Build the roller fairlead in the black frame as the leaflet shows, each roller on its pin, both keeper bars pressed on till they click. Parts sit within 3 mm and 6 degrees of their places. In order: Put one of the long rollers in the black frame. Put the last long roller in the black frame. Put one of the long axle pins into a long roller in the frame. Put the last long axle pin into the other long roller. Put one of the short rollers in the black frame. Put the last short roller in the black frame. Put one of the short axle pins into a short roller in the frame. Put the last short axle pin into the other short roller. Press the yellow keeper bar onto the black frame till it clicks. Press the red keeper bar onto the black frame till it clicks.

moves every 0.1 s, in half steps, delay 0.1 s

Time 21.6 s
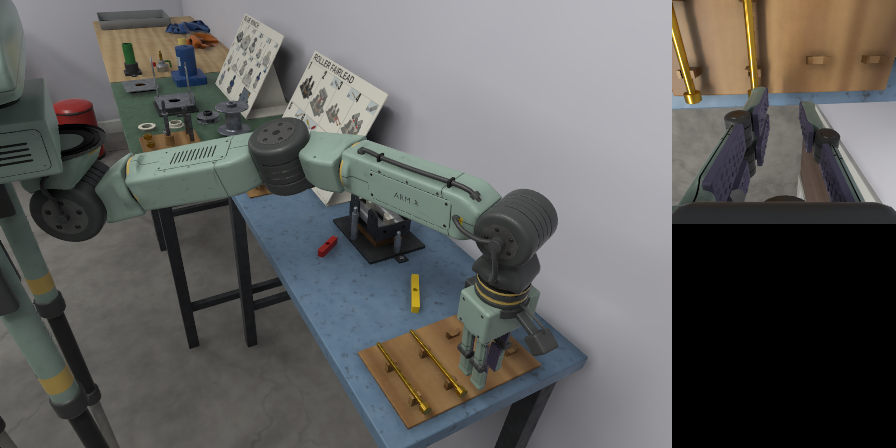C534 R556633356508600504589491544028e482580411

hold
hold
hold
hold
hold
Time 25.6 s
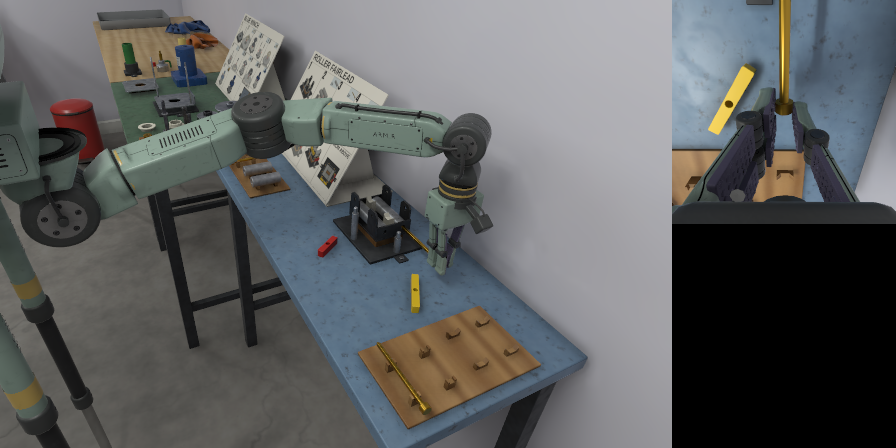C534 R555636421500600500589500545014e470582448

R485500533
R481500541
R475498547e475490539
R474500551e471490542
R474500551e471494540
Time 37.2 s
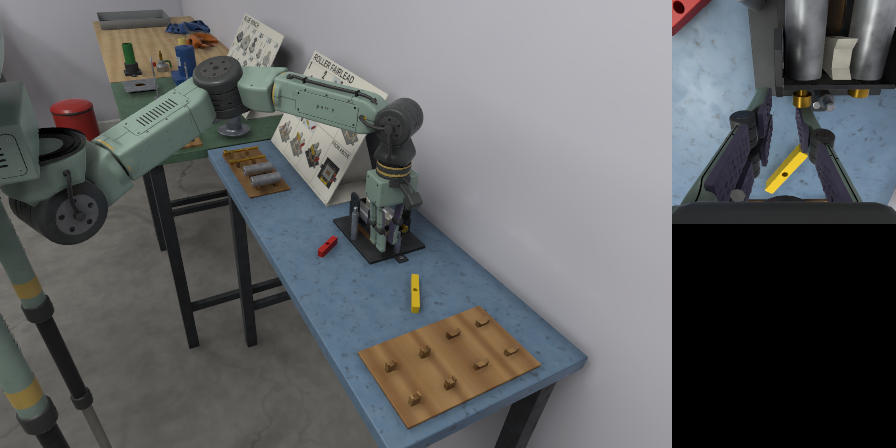C534 R529636439500600500590500543022e447574474

R496500507
R497500503500500500500
hold
hold
R503486495
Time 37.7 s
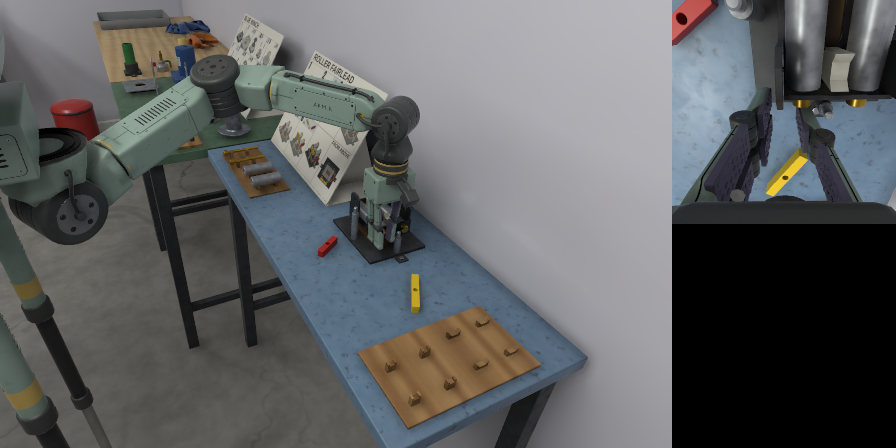C534 R529636440500600500590500543022e445574475

R505470487
R496444484500496500500
R481426493500496500523e489482501
R454410509500508500500e466478518
R429408525500524500500
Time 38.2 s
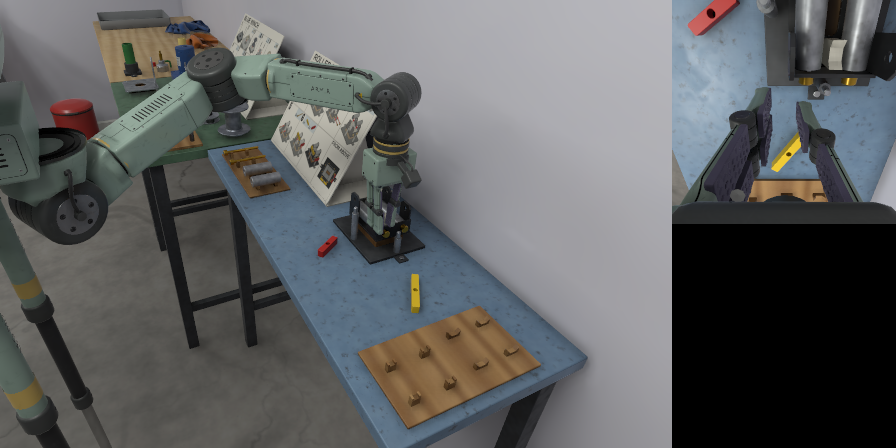C534 R526623438500600500590500544024e445570474

R415416542500540500500
R407430555500550502500
R405456571500556502500e409498547
R404478583500562502500e403514549
R411504591500562502500e407532548
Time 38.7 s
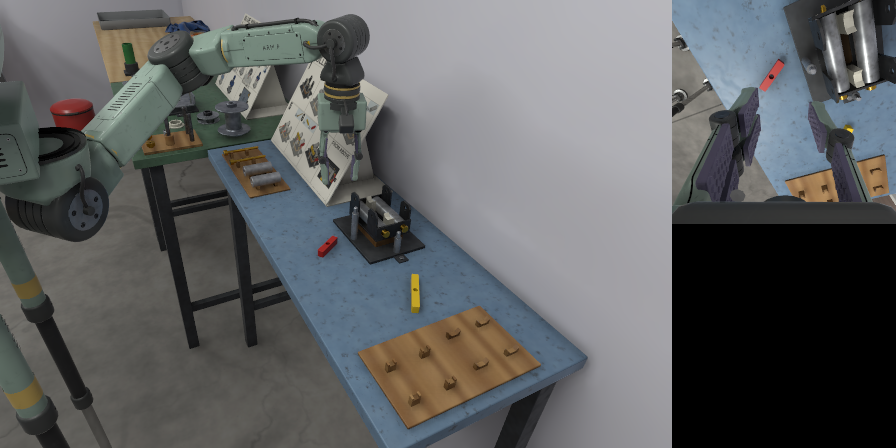C534 R503605452501600500600499504045e425565485

R418522595500562502500e412546545
R426540597500558502500e412544537
R431550598500556502500e411528525
R435560599501554502500e411522516
R438564596501550502500e417520510
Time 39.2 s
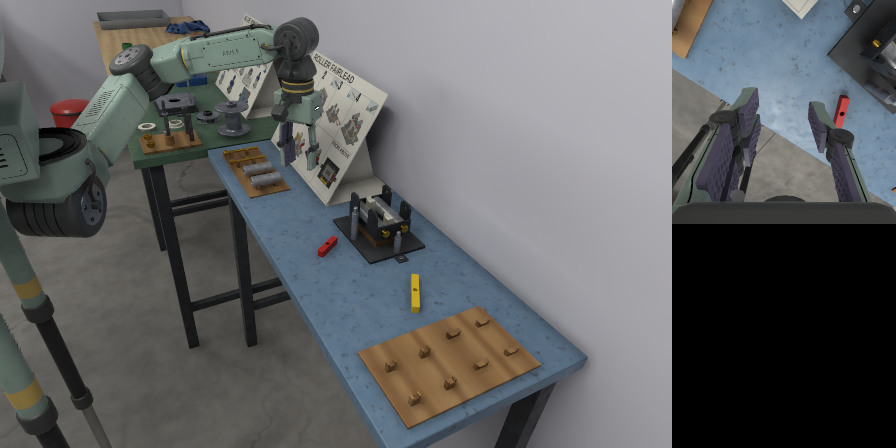C534 R483613478501600500588499452045e399575496

R438566596500548502500e423532509
R439562592500546500500e432546509
R435560591500546500500e434550506
R433550582502544500500e436544500
R440534565502536500500e447532497
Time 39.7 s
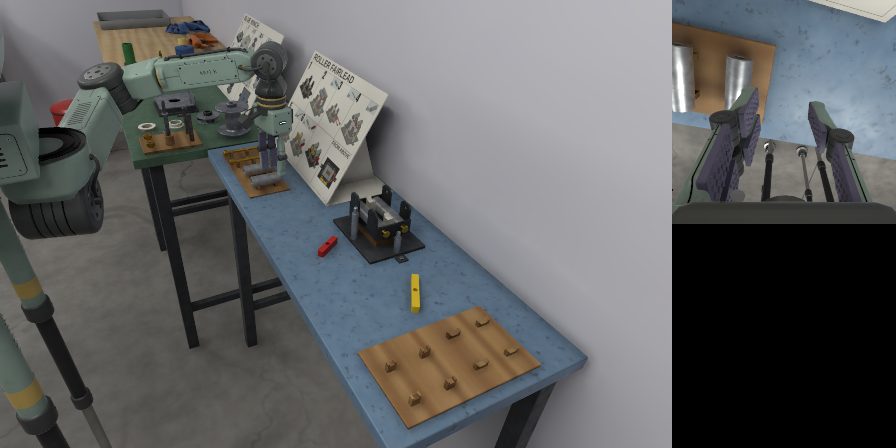C534 R466630502500600499559499419045e379585498

R453518546502528500500e458520495
R476506523
hold
R500500500
hold
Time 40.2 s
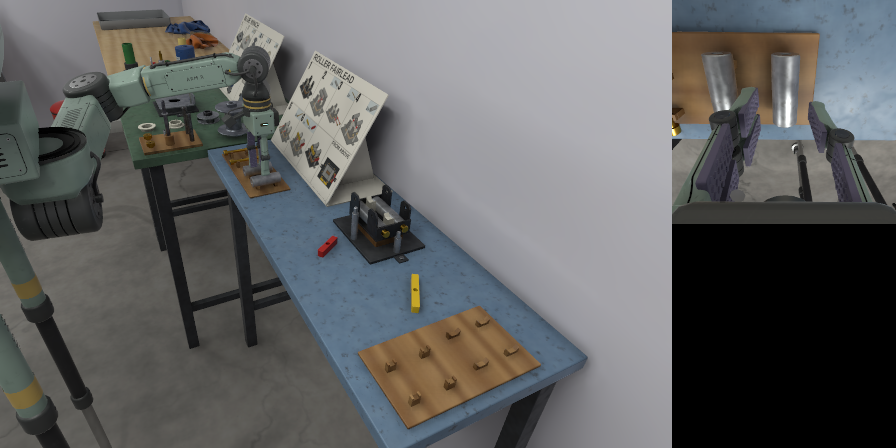C534 R457634511500600500545500411045e370590497

hold
R500500500500502500500
R504510501
R512526503
R512538503
R506538501
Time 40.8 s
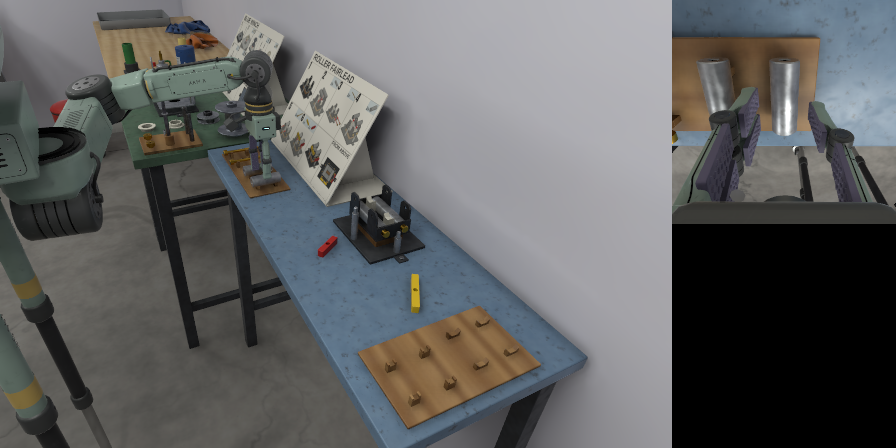C534 R459637511500600500544500410045e371591498

R502528500500500500474
R500514500
R500506500
hold
hold
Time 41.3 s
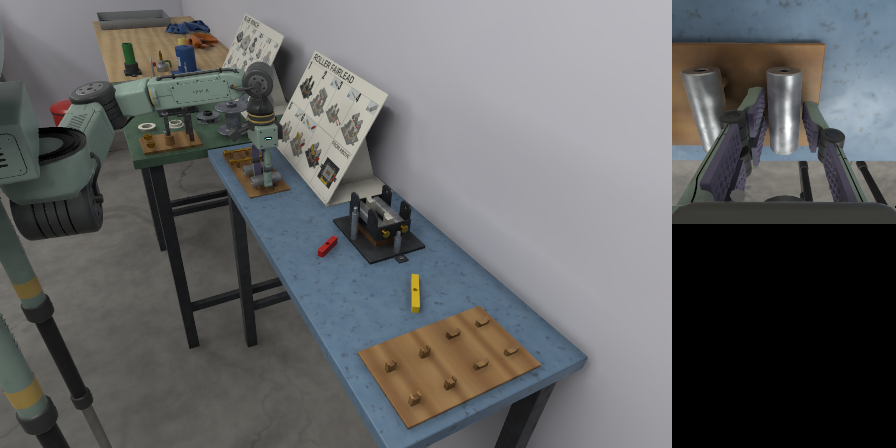C534 R459642511500600500544500410029e371595498

hold
hold
hold
hold
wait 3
R500476500e500482498
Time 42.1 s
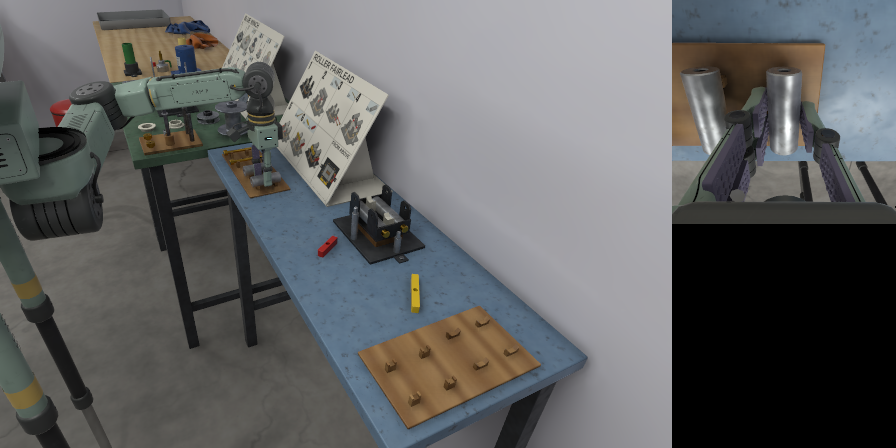C534 R459642511500600500544500410027e371595498

R505454495e509470498
R531442477e532466502
R561440454e558444500
R582446438e573430496
R590452430e584446495
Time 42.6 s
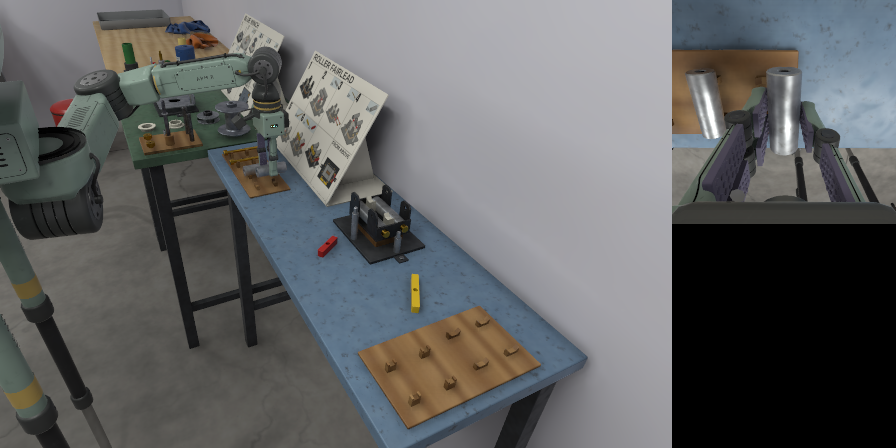C534 R466632506500600500544500410027e377587498

R593456429e588466494
R595458427e596472489
R593462427e597474484
R594464425e599474476
R596466424e601478468
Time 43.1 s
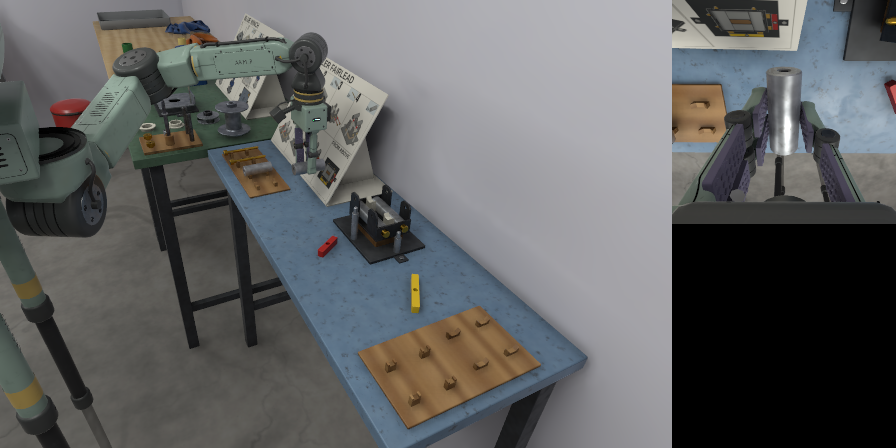C534 R491620487499600500544501410027e403576495

R596470424e601482462
R596480424e600488458
R596490424e597496453
R594506423e596502448
R588520430e586510448
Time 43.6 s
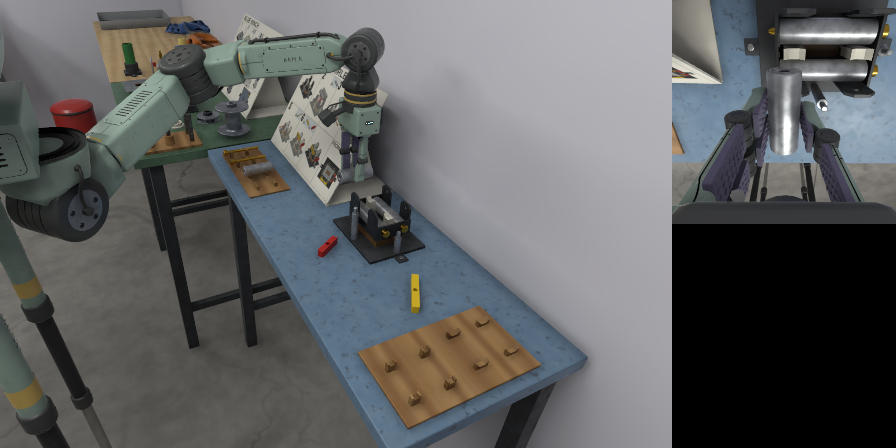C534 R517614466499600500544500410027e431572485

R570524444e567514457
R547522462e542514472
R521512483e518508488
R505504497e505502497
Re498500501
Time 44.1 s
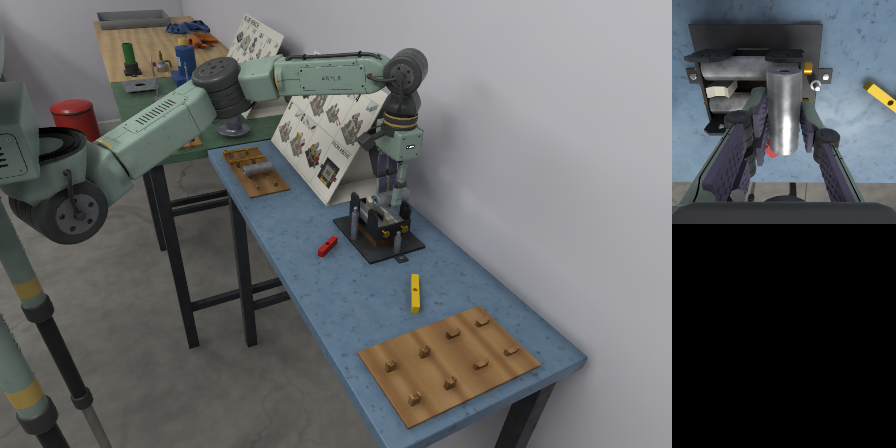C534 R533619453499600500544501410027e447574475

hold
R500500500
R500510500
R500522500
R500532502
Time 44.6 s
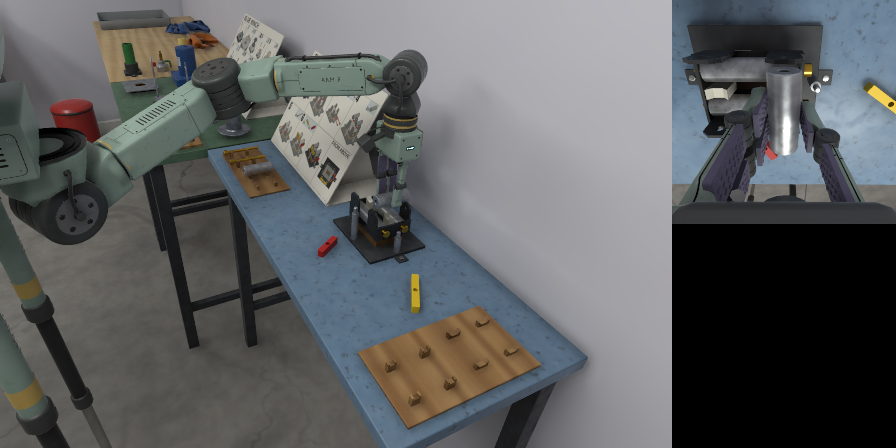C534 R533620453500600500544500410027e447575475

R498534501
R498526500
R500518500
R500508500
hold
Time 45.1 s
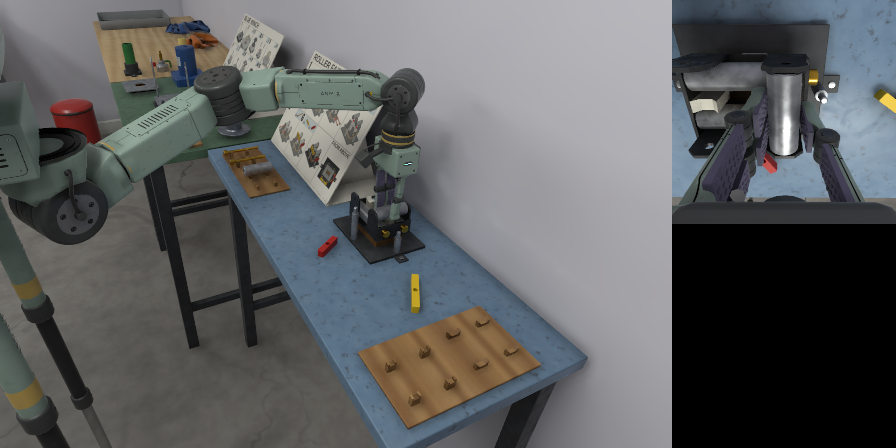C534 R533628454500600500544500410027e446579477

hold
R500500500500500502510
R500500500500500502505
R500500502500500500500
hold
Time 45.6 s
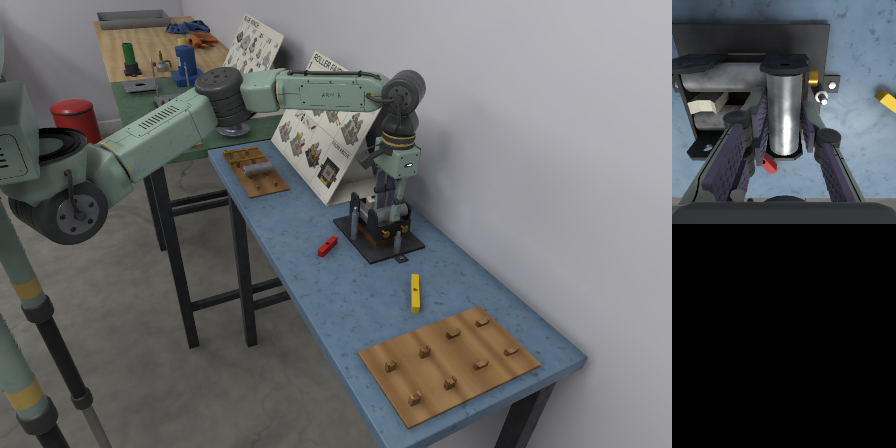C534 R533628454499600500544500410032e447579477

R500500500
hold
hold
hold
R500472500e500480494
R495444505e494466492
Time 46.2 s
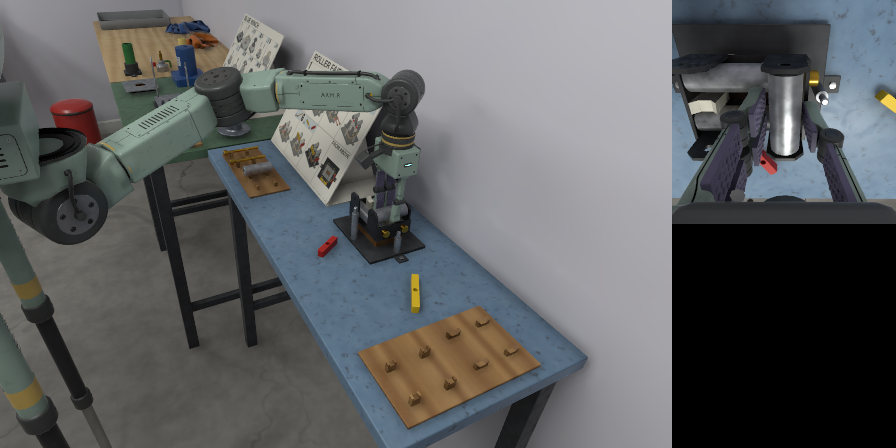C534 R533628454499600500544500410033e446579477

R468434527e470466511
R440446555500500500512e440474534
R421468575e415484550
R408486584e403494556
R404502585e400502553
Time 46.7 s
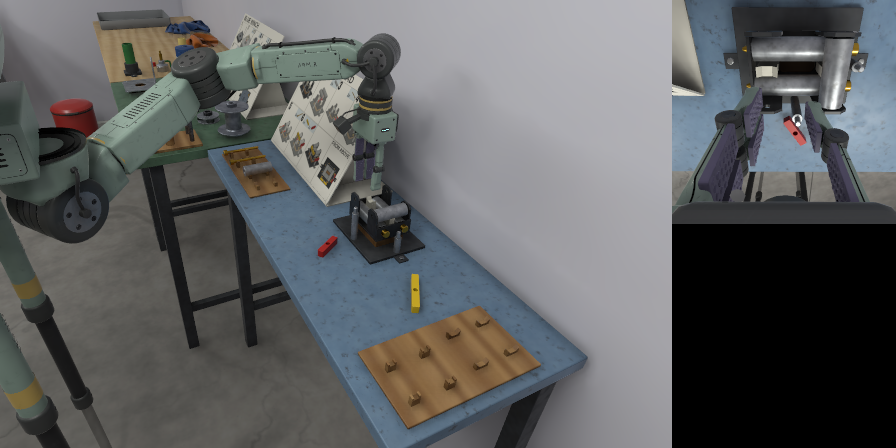C534 R519615466500600500544500410042e435572482

R404510583e402508545
R404516585e397512540
R406518583e401516532
R404522583e402518526
R407526579e406520519
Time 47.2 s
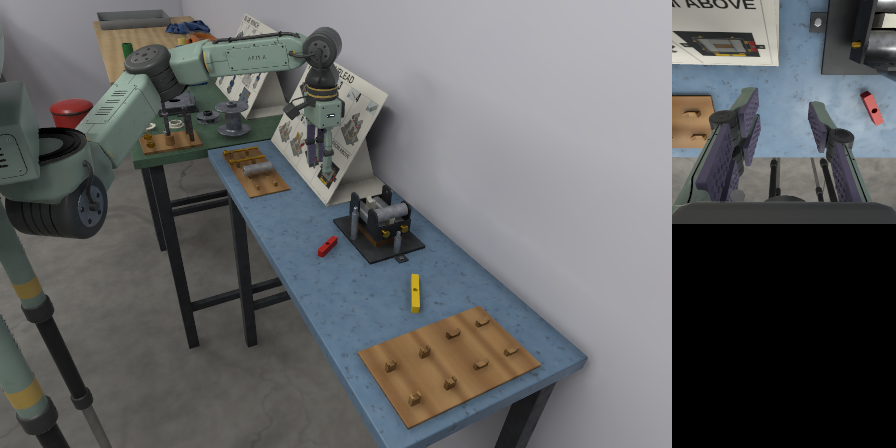C534 R493618488500600500544500410045e408574494

R407528579e408522513
R405530581e411522508
R407532581e413522502
R410534578e418528499
R410534576e422530497
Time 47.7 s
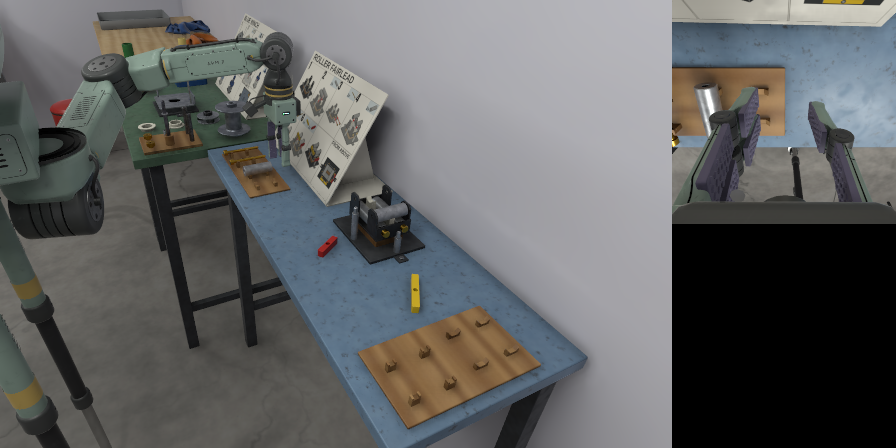C534 R468626510500600500544500410045e382580497

R413534573e430524492
R432528557e447514490
R453520539
R479510519
hold
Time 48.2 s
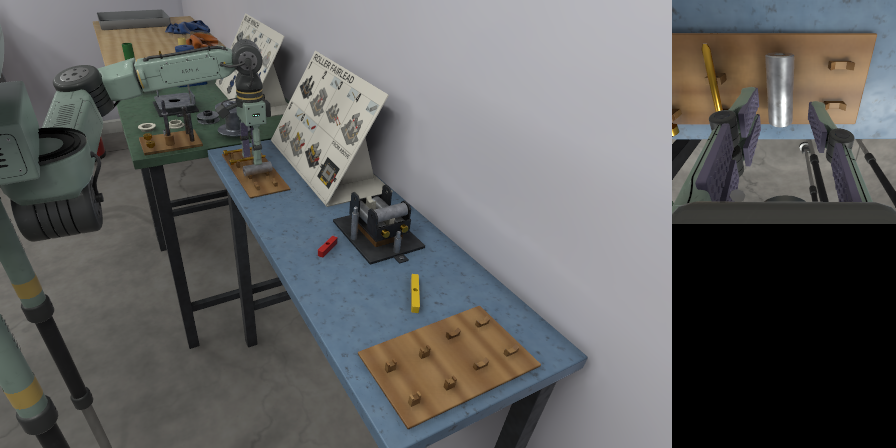C534 R450634525500600500544500410045e366586496

hold
R500498500
R502502500
R507516504
R513534505
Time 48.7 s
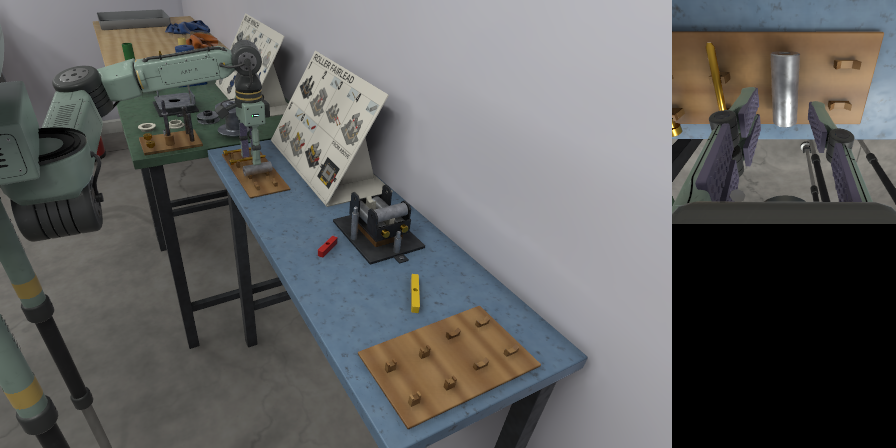C534 R450634525499600500544500410045e366586496

R509540504
R504534501500500498474
R500520500
hold
R500502500
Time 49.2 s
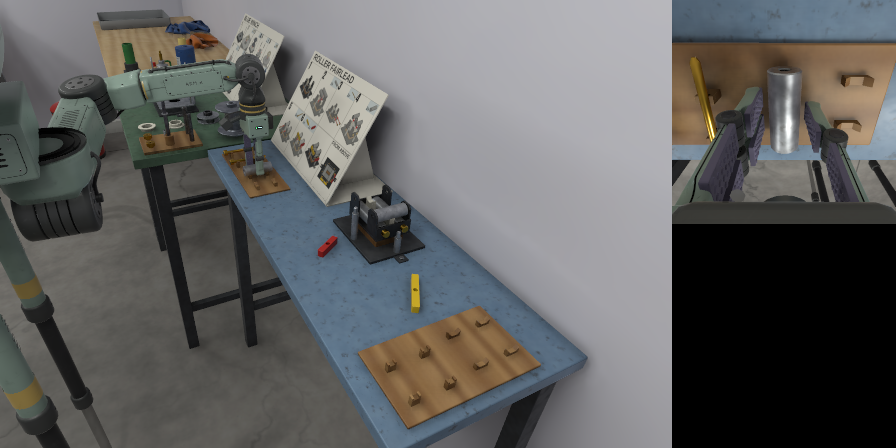C534 R452642526500600500544500410034e367591497

hold
hold
R500480500
R505458495e509474498
R528446472e523464500
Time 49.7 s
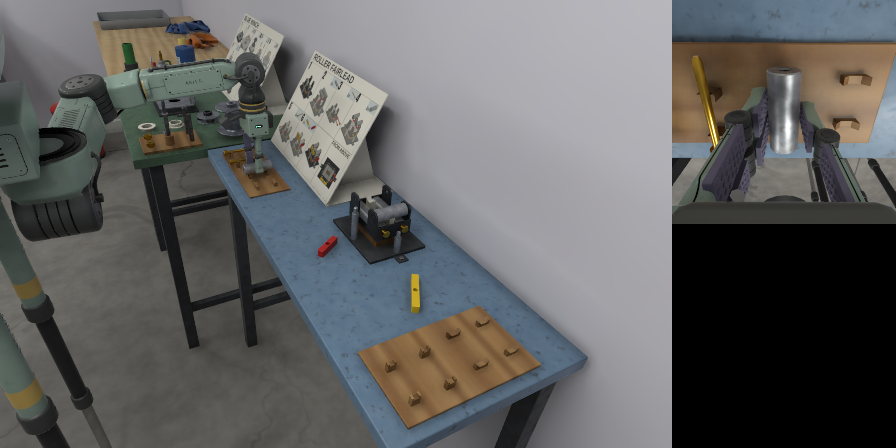C534 R452640526500600500544500410028e367591497

R551444445e540468504
R570454427e554470506
R582460422e567470505
R587466417e576474503
R587466419e581476500
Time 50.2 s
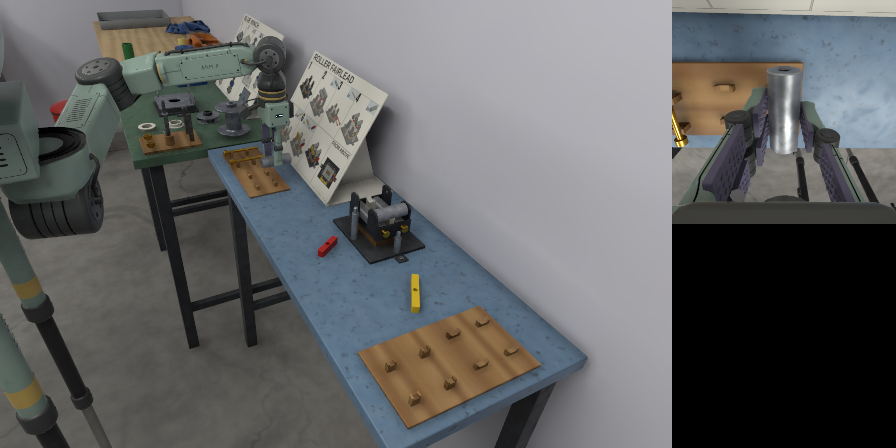C534 R469627509500600500544501410028e378582497

R588466423e584474495
R590466424e589476490
R594468423e595478485
R594470425e596480479
R595474429e600482472
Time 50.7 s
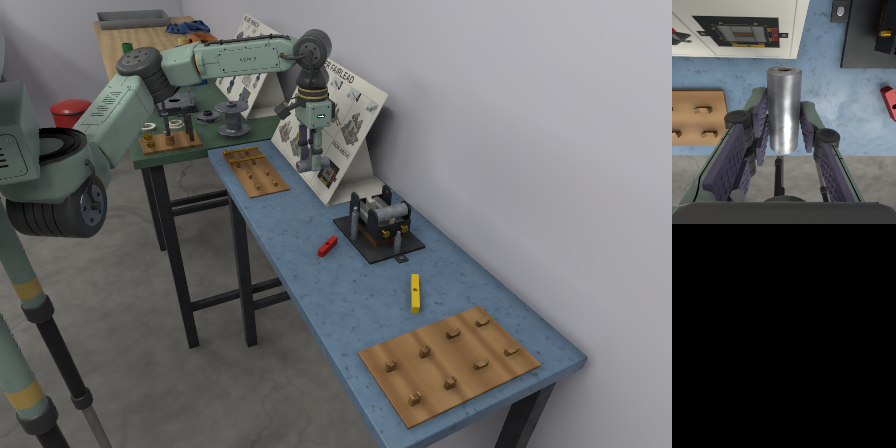C534 R493619488500600500544500410028e402576495

R597480434e600486466
R600490439e603494460
R599500445e598500457
R580512463e575508464
R554518481e550510476
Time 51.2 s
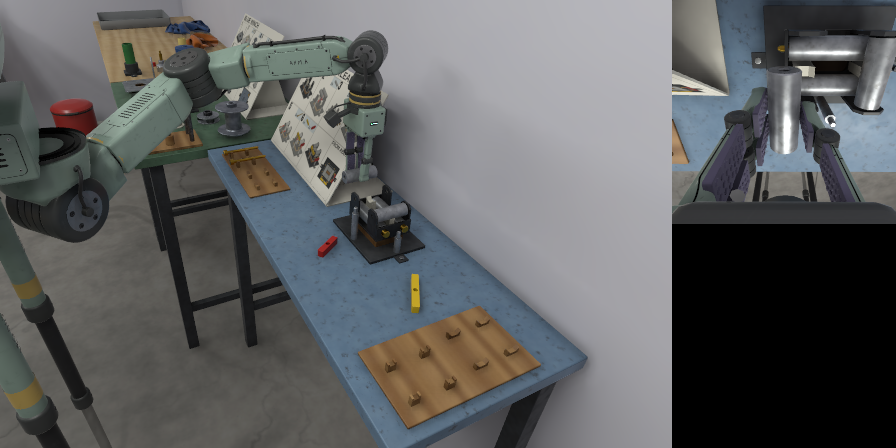C534 R519616472499600500544500410028e430573486

R526512494
hold
hold
hold
R498512501
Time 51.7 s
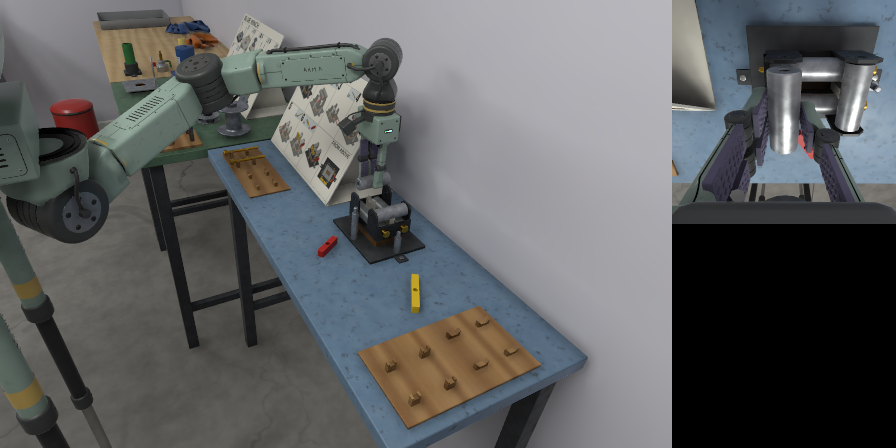C534 R524619470500600500544500410028e436575483

R498524501
R500534502
R500534500
R498528500
R500518500
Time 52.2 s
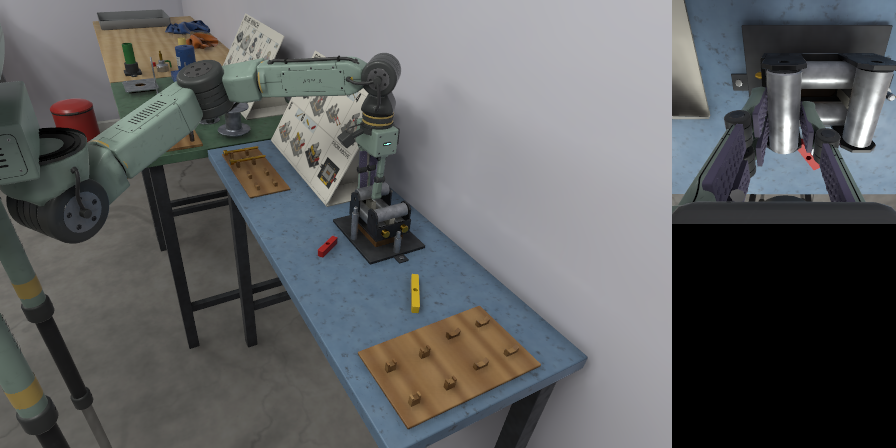C534 R524626470500600500544500410028e436578484

R500506500
hold
hold
R500500500500500500510
R500500500500500500505
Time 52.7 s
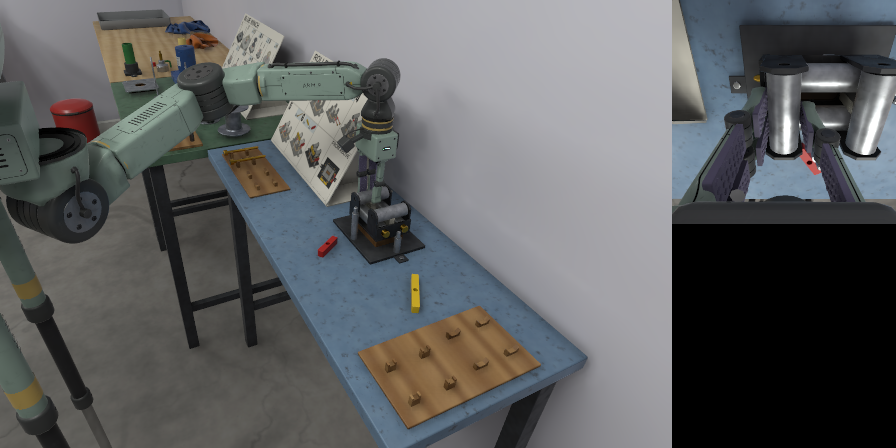C534 R524628470500600500544500410028e436580485

hold
hold
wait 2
R500470500e502480492
R493444504e496466491
R459438523
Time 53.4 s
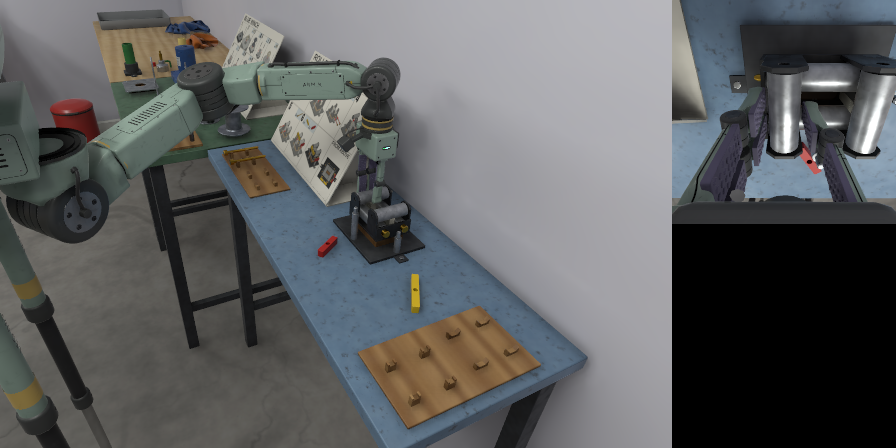C534 R524626471500600500544500410033e436578484

R421458544500500502495
R398478560e400486542
R392498565
R389510571
R388518574e386518533
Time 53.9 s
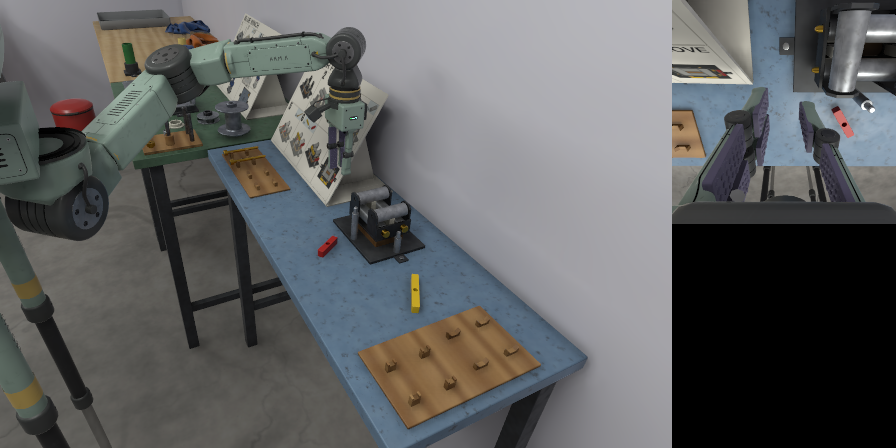C534 R505616482500600500544500410028e416573491

R392524575e391514522
R396524574e395518514
R398526575e399524509
R398528577e406522503
R400530577e408524497
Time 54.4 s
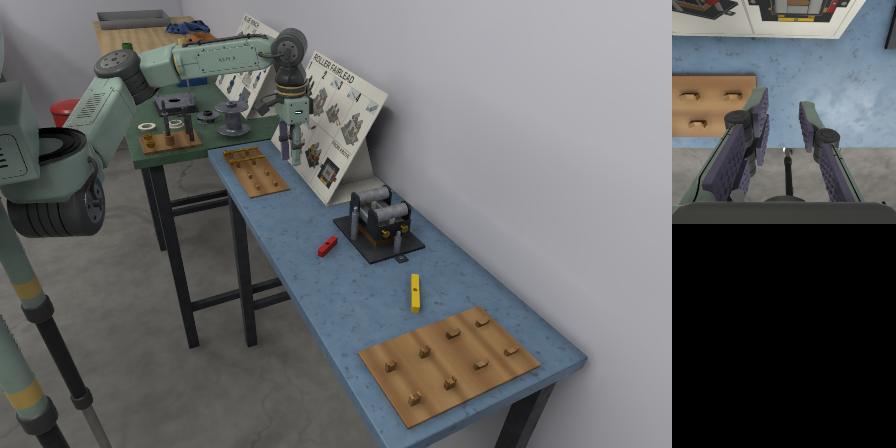C534 R476622502500600500544500410028e387578497

R400532577e413524492
R399532579e418526489
R399532579e425528487
R405530573e436526485
R405532571e439522482
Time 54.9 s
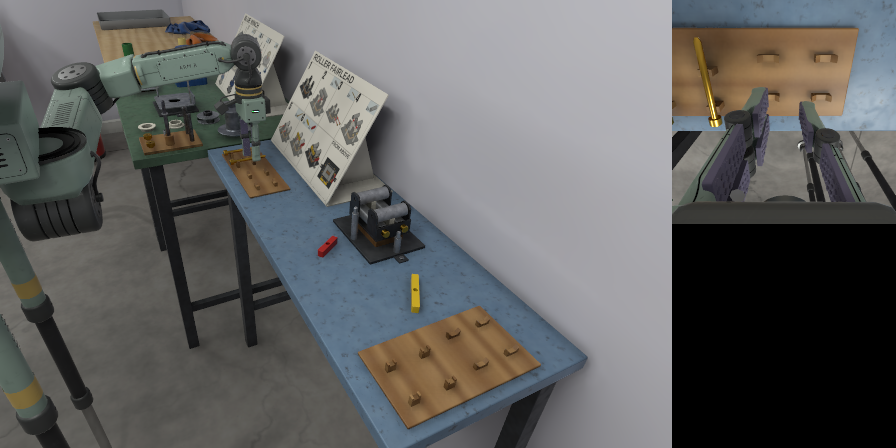C534 R449630522500600500544500410028e364585495

R424524553e453512484
R445516537
R475508518
R492502506
hold
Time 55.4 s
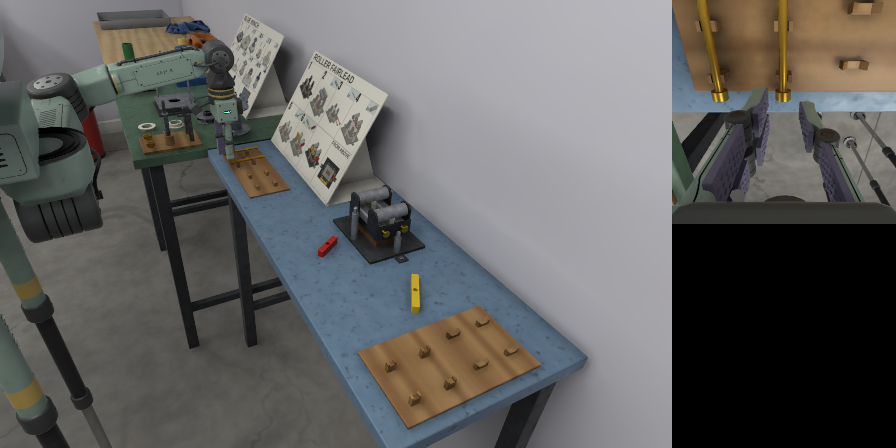C534 R431636535500600500544500410028e353589492

hold
R500500500
hold
R500508500
R500522500
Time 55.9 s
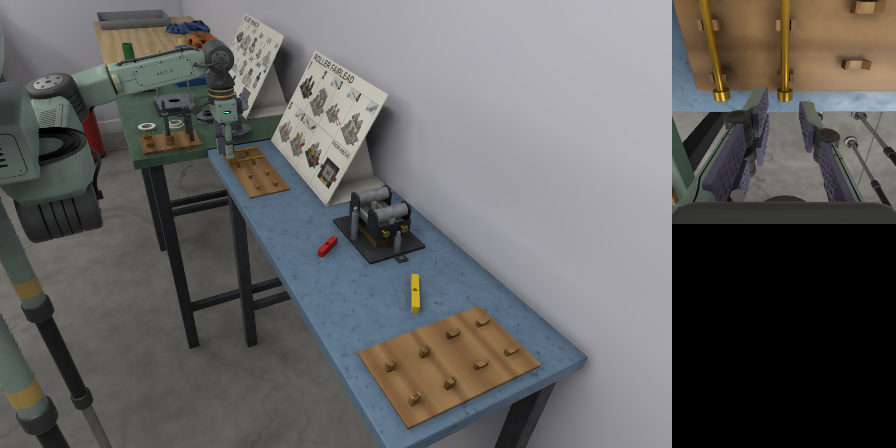C534 R431636535499600500544500410028e354589492

R500530500
R500528498
R500520500500500498479
R500512500
R500504500500500500500
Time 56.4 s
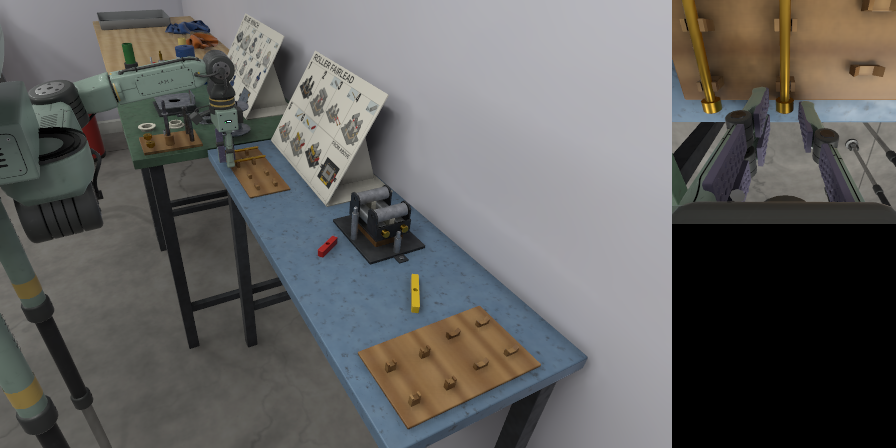C534 R431642535500600500544500410024e353593492

hold
R500500500
hold
hold
hold
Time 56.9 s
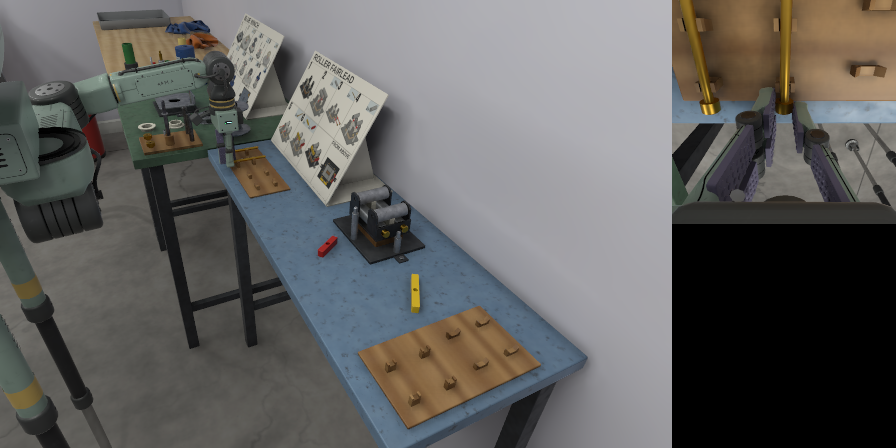C534 R431643535500600500544500410014e353593492

hold
R502480499
R507460489e506474500
R529456460e512470501
R547470429e517480504
R560486410e519484505
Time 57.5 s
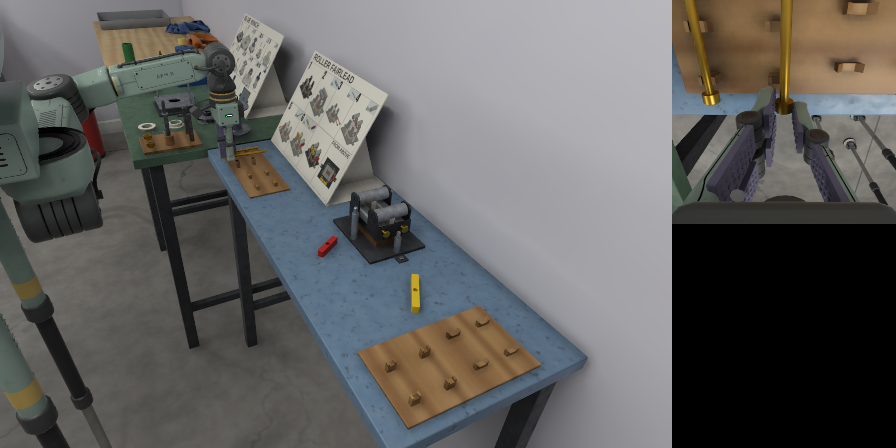C534 R434637531500600500544500410014e354590492

R560494402
R560496396
R558496395e534490511
R559496391e545482511
R557496393e546484512
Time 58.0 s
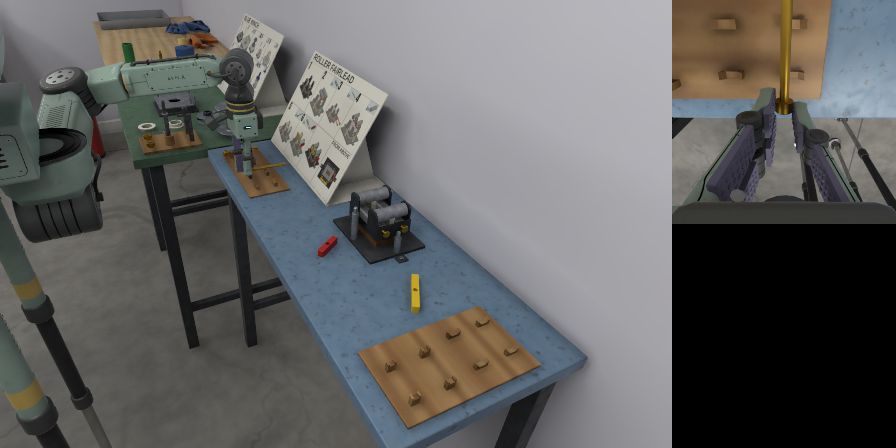C534 R450634505500600501544501410014e361586494

R557494391e557484513
R556492395e565482511
R556490395e572480508
R558490393e581476504
R560490396e589474500
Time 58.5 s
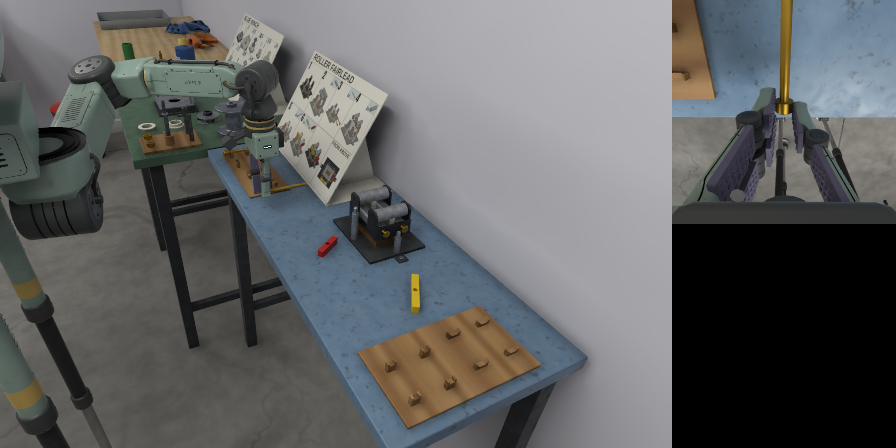C534 R465633476499600501544501410014e378581497

R564488395e599474494
R567488400e602474487
R572486405e606476480
R578488415e606482474
R582490424e603486469
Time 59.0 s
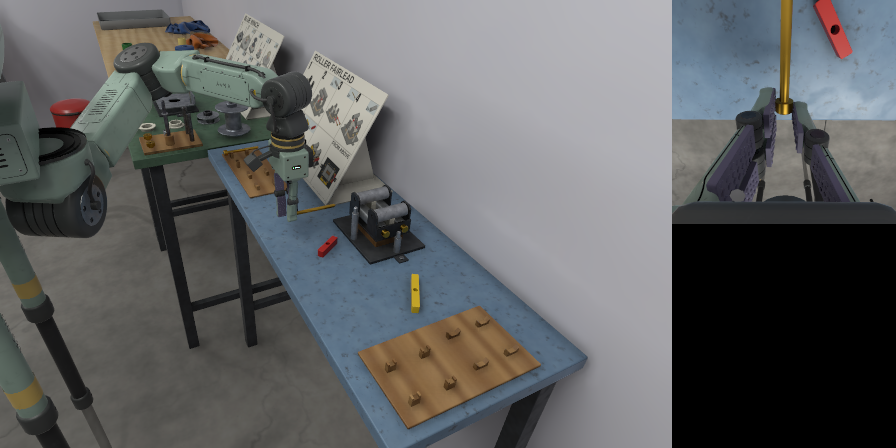C534 R482629449499600500544501410014e405573494

R568494445
R548498467
R524500488
R509500496
hold
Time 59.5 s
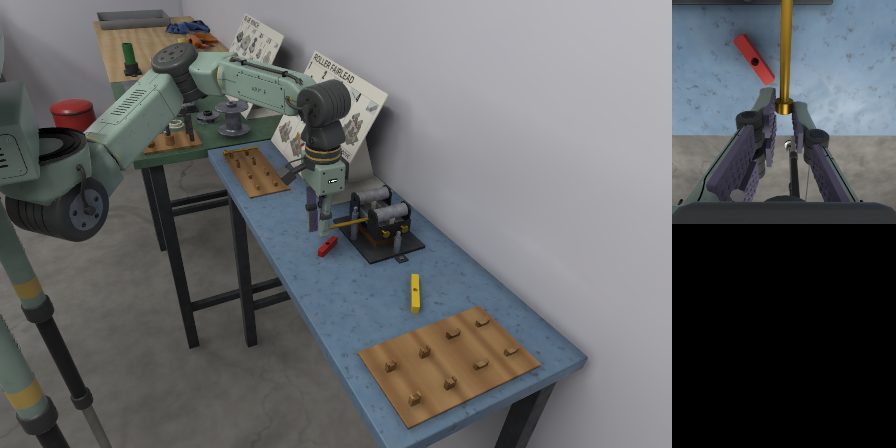C534 R498628436499600500544500410014e424571488

hold
R507500506500498498500
R512500509500496498500
R516500510500498498500
R516500508
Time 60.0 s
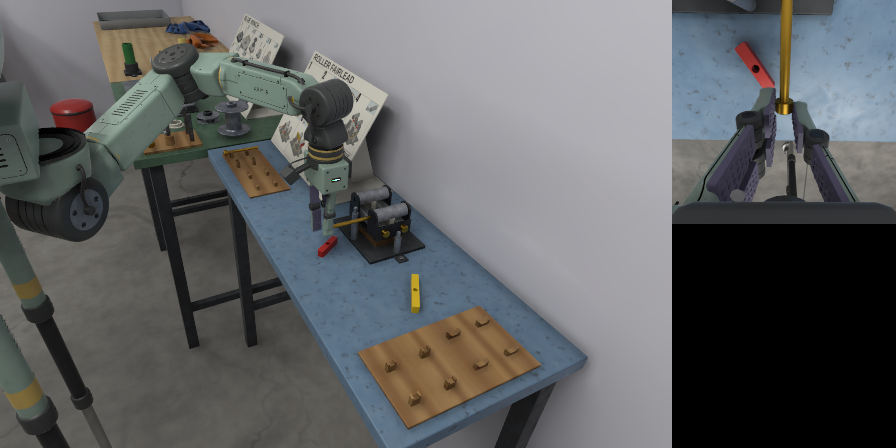C534 R499628437501600500546500411014e424572488

R518500509
R522500510
R531500516e517498492
R542500521e521498489
R548498523
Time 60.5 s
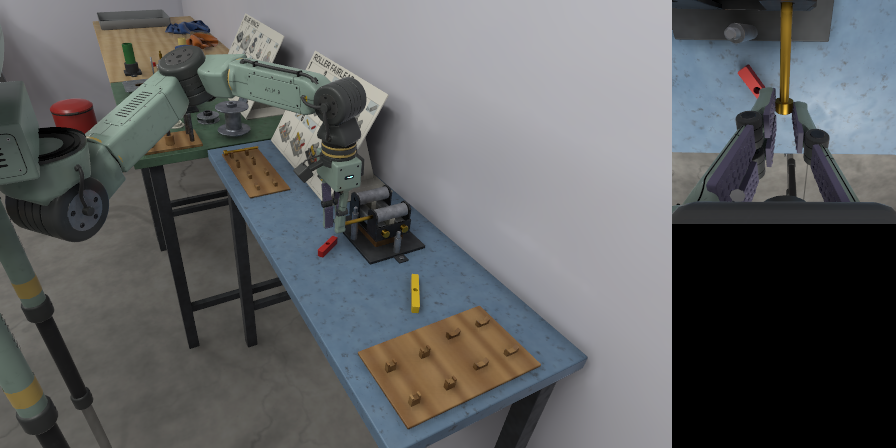C534 R506628441501600500546500411014e427573487

R546500522
R544500522
R538500520
R524500512
hold
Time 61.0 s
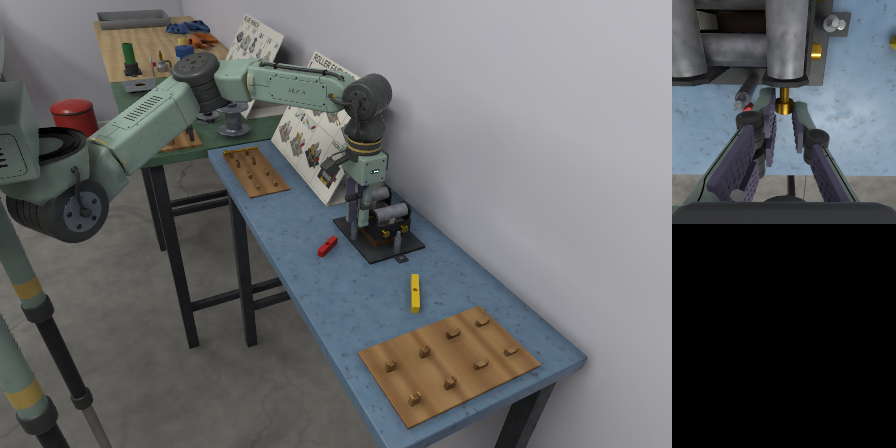C534 R517628446501600500545500411014e435575484

hold
hold
R500500500500500500510
R500500500500500500507
hold
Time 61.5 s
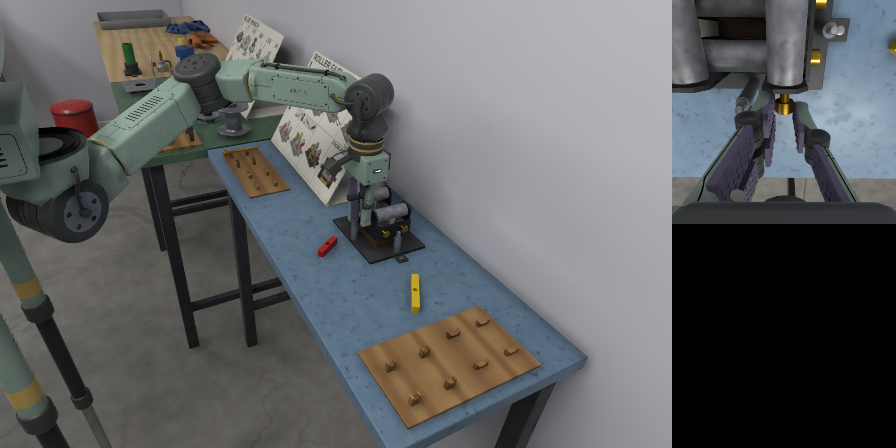C534 R518628446501600500545500411018e435575483

hold
R493500496
R478500490
R472500482e484488504
R481500477
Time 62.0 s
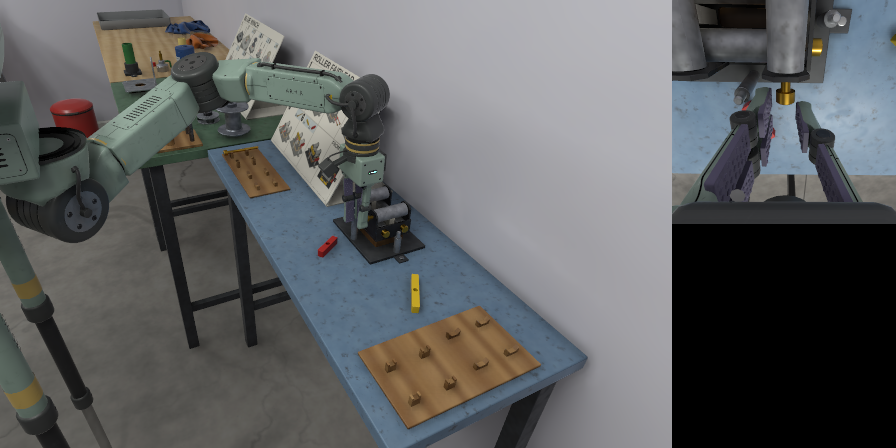C534 R515628445501600500545500411021e434575484

R497500479
R516500487
R525500498
R522500504
R513500505
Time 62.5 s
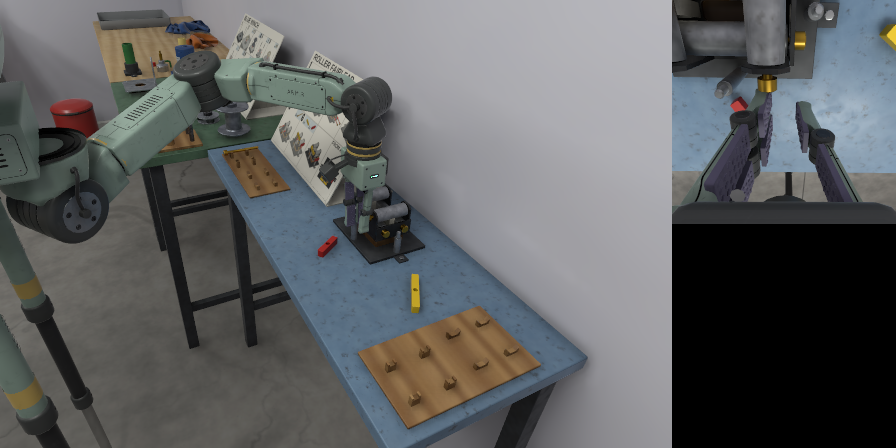C534 R517628441501600500545500411021e436574483

hold
hold
R495486497
R485472496
R471458507
